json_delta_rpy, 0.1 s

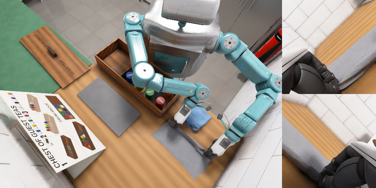R 519 96 29, 26 -15 -96, 84 -45 30, 0, tips 15 39 125, 22 51 126, 5 50 125. L 615 272 30, 27 -14 -95, -84 45 -30, 0, tips 15 -37 124, 21 -49 125, 4 -46 125. Base. Camera 775 -49 844, -43 -8 -90, -25 97 3

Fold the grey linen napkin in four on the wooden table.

{"right": {"position": {"x": -1.0, "y": 0.5, "z": -1.0}, "rotation": {"roll": 0.0, "pitch": -0.2, "yaw": 0.0}}, "left": {"position": {"x": -1.1, "y": 0.8, "z": -1.0}, "rotation": {"roll": 0.0, "pitch": -0.2, "yaw": 0.0}}}
